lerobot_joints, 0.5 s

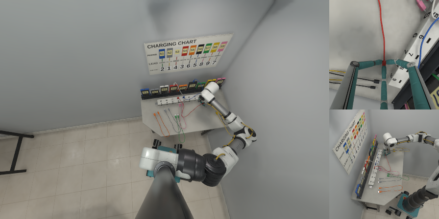R joints 52 46 -63 109 59 -97 41, 561 -251 40, 7 -7 -99, 97 23 6, 11, tips 0 -11 199, 9 6 199, -11 6 198. Torso joints 432. Base. Camera 37 3 1081, 35 8 -93, 20 -98 0
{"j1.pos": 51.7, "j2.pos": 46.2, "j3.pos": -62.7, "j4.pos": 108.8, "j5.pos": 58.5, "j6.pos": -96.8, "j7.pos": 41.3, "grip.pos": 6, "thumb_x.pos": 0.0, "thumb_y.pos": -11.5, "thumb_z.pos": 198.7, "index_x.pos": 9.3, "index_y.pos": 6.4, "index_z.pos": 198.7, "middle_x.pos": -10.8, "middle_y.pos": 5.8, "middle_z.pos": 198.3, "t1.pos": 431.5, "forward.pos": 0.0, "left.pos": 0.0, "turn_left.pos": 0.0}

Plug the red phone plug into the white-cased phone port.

{"j1.pos": 52.7, "j2.pos": 46.6, "j3.pos": -61.8, "j4.pos": 111.1, "j5.pos": 60.0, "j6.pos": -99.1, "j7.pos": 42.6, "grip.pos": 0, "thumb_x.pos": 0.0, "thumb_y.pos": -4.5, "thumb_z.pos": 196.7, "index_x.pos": 1.7, "index_y.pos": -2.9, "index_z.pos": 194.8, "middle_x.pos": -4.5, "middle_y.pos": 3.0, "middle_z.pos": 196.3, "t1.pos": 431.6, "forward.pos": 0.0, "left.pos": 0.1, "turn_left.pos": 0.0}
